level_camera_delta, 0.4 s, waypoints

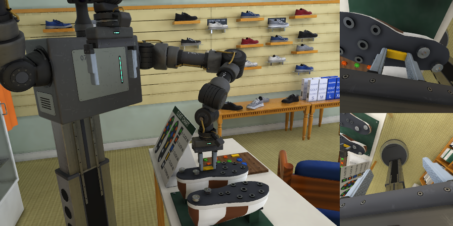R -145 87 660, 0 100 0, -65 0 -76, 110. L 123 489 911, 0 100 0, -99 0 -17, 41. Base. Camera 1442, -1 28 96, 100 5 0

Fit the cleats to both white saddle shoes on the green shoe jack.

R500499500 L500496501500500500510 B500500499
